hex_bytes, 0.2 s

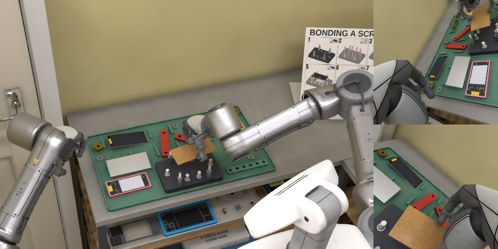R 73 1104 1044, 0 100 0, -44 0 90, 31, tips 14 18 124, 16 82 124, 7 48 68, -11 47 60. L -248 1050 927, 0 100 0, -43 0 -90, 35, tips 14 -15 126, 16 -86 127, 7 -47 80, -11 -44 71. Base. Camera 2049, 3 69 72, 100 -5 0

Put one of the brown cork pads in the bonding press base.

8847C59048157FD913D83800800800800800800800800800800800800800800800800800800A94800800800800800800800800800800800800800800800
